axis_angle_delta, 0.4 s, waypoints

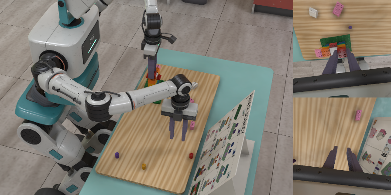R 557 -222 75, 0 0 -100, 100 0 0, 33. L 389 56 144, -1 0 -100, 0 -100 0, 30. Base. Camera 733 -1436 1348, -18 73 -66, 97 24 0

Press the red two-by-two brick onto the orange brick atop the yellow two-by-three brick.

right position: 0.0 0.0 0.0
left position: 0.1 0.0 -0.7; rotation: 0.00 0.04 1.00 0.4; gripper: 2.0
base: 0.0 0.0 0.0
